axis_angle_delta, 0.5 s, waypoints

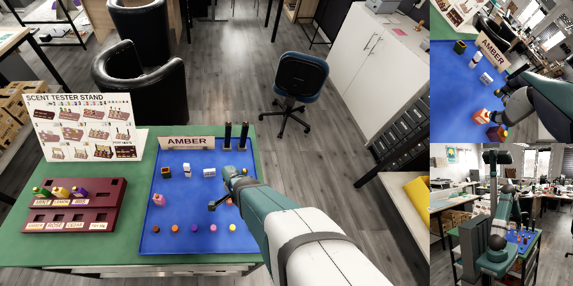R 7 541 135, 3 0 -100, -11 99 0, 33, tips 15 23 124, 21 71 125, 4 71 125. Base. Head 87 53. Camera -55 248 776, 3 61 -80, 100 -5 0

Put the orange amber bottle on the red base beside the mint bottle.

position: -0.1 0.0 0.0; rotation: 0.01 -0.96 -0.28 0.1; gripper: 3.4; thumb: 0.0 0.0 0.0; index: 0.0 0.0 0.0; middle: 0.0 0.0 0.0
base: 1.8 0.0 0.1
